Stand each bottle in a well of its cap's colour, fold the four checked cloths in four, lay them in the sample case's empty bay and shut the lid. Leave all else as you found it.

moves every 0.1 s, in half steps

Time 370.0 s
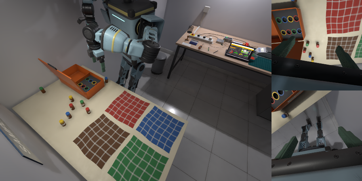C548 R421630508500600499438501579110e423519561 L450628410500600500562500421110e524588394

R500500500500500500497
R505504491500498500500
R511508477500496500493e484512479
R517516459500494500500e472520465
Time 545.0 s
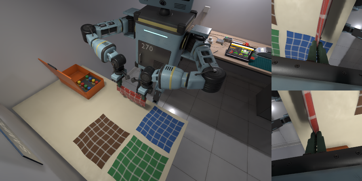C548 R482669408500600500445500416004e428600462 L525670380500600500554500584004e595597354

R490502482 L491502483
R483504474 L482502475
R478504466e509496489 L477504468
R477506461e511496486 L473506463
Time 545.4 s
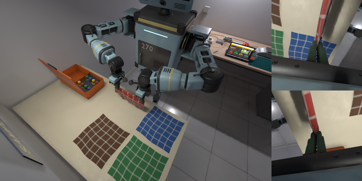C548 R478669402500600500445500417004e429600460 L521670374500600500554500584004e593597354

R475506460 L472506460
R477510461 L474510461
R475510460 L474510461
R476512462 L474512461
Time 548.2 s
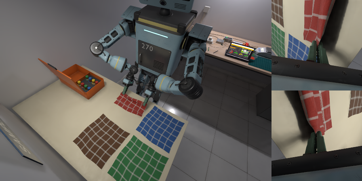C548 R488702417466578448457438434004e437628461 L530703389465578448543563565004e581619360

R515508523490500506500 L517508519490500506500e405462528
R511506516492500505500 L512506514494498503500e434480526
R509506512495500504500 L509506512496498502500e457494521
R503502506 Le480498511
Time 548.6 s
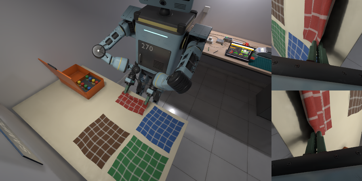C548 R490703420463574444459433438004e440633460 L533704392463574444540567562004e565614366

R501500503 L501500503
hold
hold
R500500500500500500526 L500500500500500500526
hold
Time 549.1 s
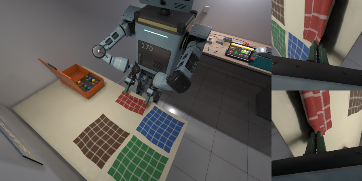C548 R491703420463575444459433438010e440633460 L533704392463574444540567562005e564614366

hold
hold
L502500501
R505496508 L507496509
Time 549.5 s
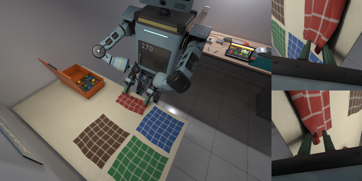C548 R490703420463574444459433438030e440633460 L533704392463574444540567562030e564614366

R511488516 L511490516
R518478525 L517478526
R520470528501500498506 L518468529501500498506
R514462520508500495500 L511460520509500493500
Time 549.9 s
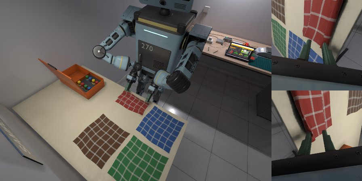C548 R494699425464575444459434437035e440634460 L536700397464575444541567563035e564614366

R503456506518500490507 L503456506516500489506
R495454492524502486500e469448501 L492454493523500485500e524420475
R491458483528502484504 L486460489526500483505e533414475
R489472480529500482500 L481472484528500480500e547436475
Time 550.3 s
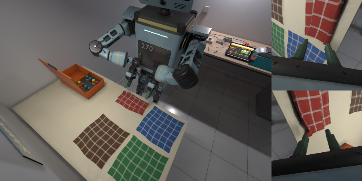C548 R494689424471586458453449428046e435625461 L535691397472586457547552572046e569599361

R485488477530500481503 L479486481528500480503e558466476
R484500472530500481500 L477498475529500482500e556486480
R481504466527500481503 L475504471529500482503e546494485
R476512465527500481500 L474510469530502481500e528496491
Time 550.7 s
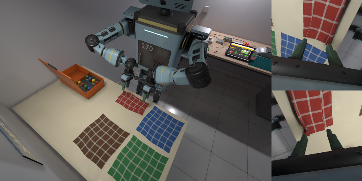C548 R490688418485596478447473419052e431617463 L530689392485596477552528581052e580594357

R474514461527500481500 L472512465527502481500e511494497
R476518462526500483500 L471516462524500484500e500498500
R477518463523500485503 L474520466521500487503e493508500
R481518470518500490500 L480520472518500490500
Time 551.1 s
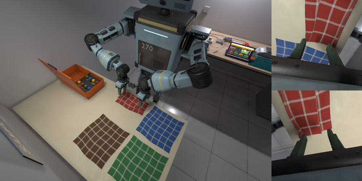C548 R485692410498600496446496416055e431616462 L524693385497600495555506584055e581594357

R484518476512500491500 L484516476514500492500
R490512482509500493500 L487512483510500494500
R493510489506500497500 L491510488508500495500
R496506495
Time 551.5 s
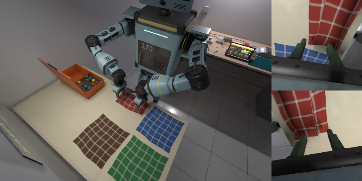C548 R482695406503600504446505416055e433617460 L521696381502600504554495584055e579598357

hold
R500500500 L500500500
hold
R500502500 L500502500500500500497
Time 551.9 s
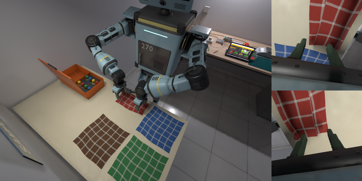C548 R482695406503600504446505416055e433617459 L521696380503600504554495584055e579598357

R501512498 L500510500
R503522499 L503522499500500500494
R505534499 L503536499
R508542495 L503542499500500500495
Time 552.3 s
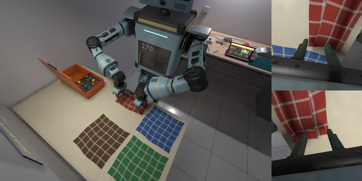C548 R483699405503600505445505416055e434620459 L521700380503600504554495584046e579601358

R508542495 L503540499
R505534496 L502534501
R505526499 L502526501
R504520500 L502520501
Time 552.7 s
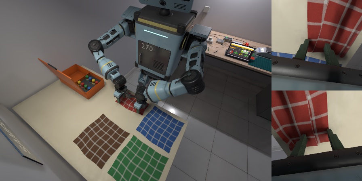C548 R484707404503600505445505416055e437625458 L522708380503600504555495584041e578606358

L501510498
L500504500500500500497
hold
hold
hold
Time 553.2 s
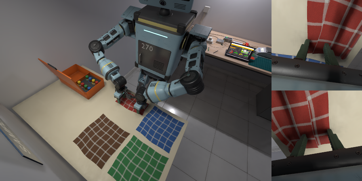C548 R484708405503600504445505416055e437625458 L522709380503600504554495584038e577607359

hold
R500502500
hold
R500502500 L500502500
R500502500
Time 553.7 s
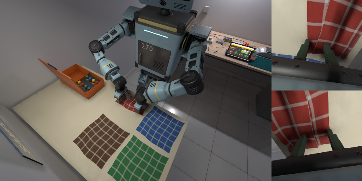C548 R484709404503600504445505416055e437625458 L522710380503600504554495584038e577607359

R500504500 L500502500
R500504500 L500502500
L500504500
R500502500
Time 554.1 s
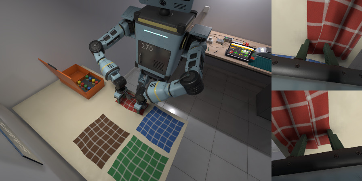C548 R484709404503600504445505416055e437626458 L522710380503600504555495584038e577608359

R500504500500500500493 L500502500500500500497
R498502496 L498502499
R498502496500500500492 L499502497500500500497
R496502495 L498502496
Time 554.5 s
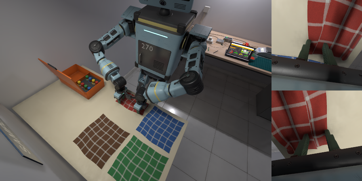C548 R484709404502600504445505416043e438626458 L521710380503600504555495584032e577608359

R496502495501500498493 L498502496500500500497
R497502494
R497502494500500500496 L499502497500500500497
R496502495 L498502496
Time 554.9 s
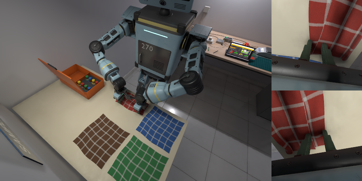C548 R483709403503600504445505416032e438626457 L521710379502600504555495584026e577608359

R496502495502500501494 L498502496500500500497
R496502495 L498502496
R499502495500500500495 L498502496500500500497
R497502494
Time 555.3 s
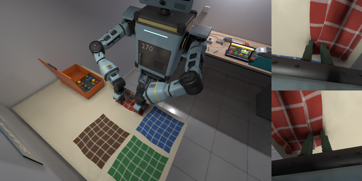C548 R483709402503600504445505416021e438626457 L521710379502600504554495584020e577608359

R496502495500500500495 L499502497500500500497
R496502495 L498502496
R498502496
L499502497
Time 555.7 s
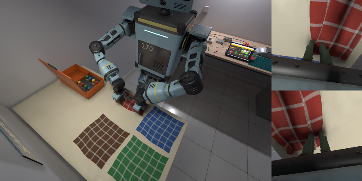C548 R482709401503600504445505416016e438626457 L520710378502600504555495584017e577608359

hold
hold
R499484497500500500506 L499486497500500500505
R499470497500502500511 L501470498500502500509
R499464497500510500500 L499464497500510500500
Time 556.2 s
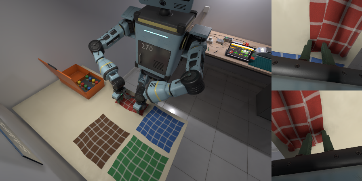C548 R482705400503600504444505417027e438624457 L520706378502600504556495583026e578606358

R502472501500520500500 L500472500500520500500
R500480500500526500500 L500480500500526500500
R498488499499530502504 L500486500500530500504
R500490500499532502500 L499488497500532500500
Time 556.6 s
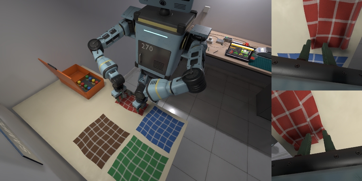C548 R482701401503600503428504430031e436623458 L520702378503600503571495570030e578603358

R500492500500534500500 L499490497500534500500
R498492499500534500500 L499492497499534502500
R498492499501532503504e500494500 L499494497499532502504
R498494496501532503500e500494500 L500494496500532500500
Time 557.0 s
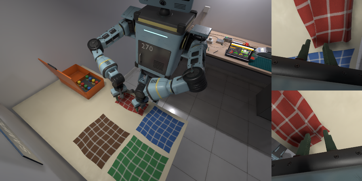C548 R481699400503600503413504450035e436623458 L520700377503600502587496550034e578601358

R498494496499532502500 L499492497500534500500
R498496499499534502500 L499494497502534501500
R497494498499534502504 L498494496501532503504
R497496498500532500500 L499496495499532502500
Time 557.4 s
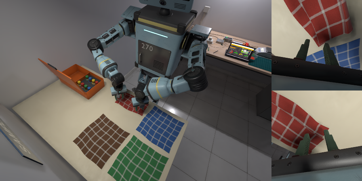C548 R481698400503600502404503474039e436623459 L520699377502600502596497527038e579600358

R497496498500532500500 L500496496500532500500
R497496498499532502500 L499496495500532500500e497490501
R498496496499532502504 L500496493499532502504
R496498495499532502500 L499496495499534502500
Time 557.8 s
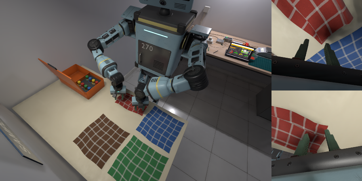C548 R480697399502600501400502498043e435624460 L520698375502600501600498502042e578599358

R496498495499534502500e499498497 L500498493500534500500
R495498497499532502500 L498498492500532500500
R496498495499532502504 L498498492499532502504
R496498495499532502500 L498498492499532502500
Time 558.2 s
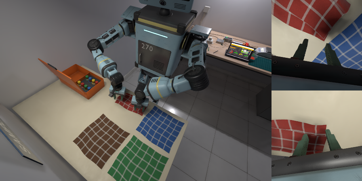C548 R479697398501600500403501523047e435624460 L519697374501600500597499477046e579598357

R495498497502532501500 L498498492502532501500
R493500496502532501500 L498500492502532501500
R494500494499530502503 L498500492499530502503
R496500495499526502500 L498500492499526502500
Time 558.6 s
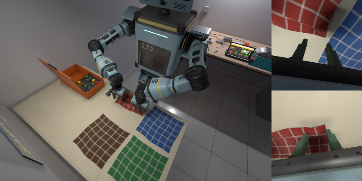C548 R478697397500600500411500545050e436625460 L519697372501600500589500455049e579598357

R497500498499522502500 L499498495500522500500
R497500498500516500500 L498500496500516500500
R497500498500512500500 L499500497500512500500
R498500499
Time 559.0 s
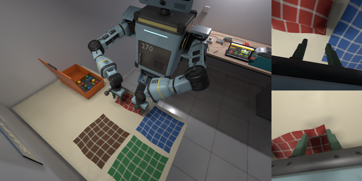C548 R477697397500600500416500555050e436626460 L519697371500600500584500445049e580598357

hold
hold
R495500509 L488502505
R487502518 L475502511
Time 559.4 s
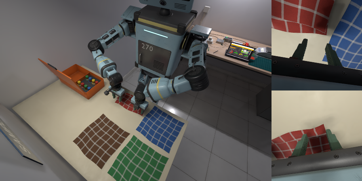C548 R477696397500600500416500555050e435626461 L518697371500600500584500445049e579599357

R479506527 L463506520
R475508534e477494531 L455510525e455508518
R475512539 L449514528
R477516540 L447516527
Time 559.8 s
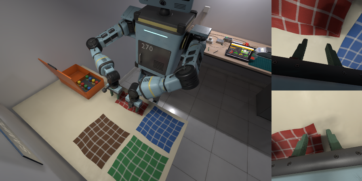C548 R471699405500600500416500555050e431625467 L507700377501600500584499445049e570601361

R479524539 L452522527
R480526534 L454526526
R487526527 L463526523
R491524520 L474526517
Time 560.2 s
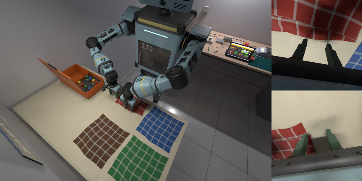C548 R467704412500600500416500555050e428627474 L498705382501600500584499445049e560607367

R495522513 L482520510
R498516508 L487516506
R498508503 L492508505
hold
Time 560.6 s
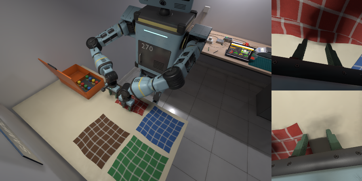C548 R467707414500600500416500555050e428629476 L496708383501600500584499445049e557610369

hold
hold
R502502501 L501502498
R502508504 L502508501
R502514504 L504514505
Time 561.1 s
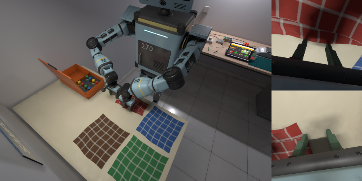C548 R467708414500600500416500555050e428629476 L496709384501600500584500445049e557611369

R501516503 L501516505
R502514501 L499514502
R502512501 L500512500
R500510500
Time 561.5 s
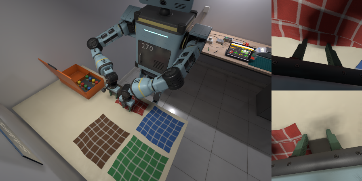C548 R467710414500600499416501555049e429630477 L496711384500600500584500445049e557612370

R499508502
R499506502 L500508500
R499504502 L500506500
L500504500
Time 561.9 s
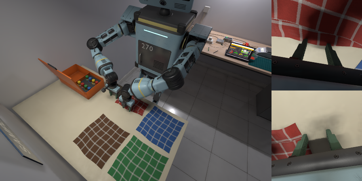C548 R467710414501600500416501555050e428630477 L496711384501600500584500445049e557612370

hold
R500502500 L501502498
R498502496
R495504492
R494504490
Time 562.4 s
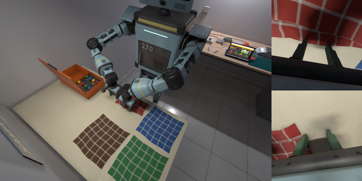C548 R467710413501600500416501555050e429630476 L496711384500600500584500445049e557612370

R494504490 L500504500
R493504491
R493504491
R492504490 L500506500
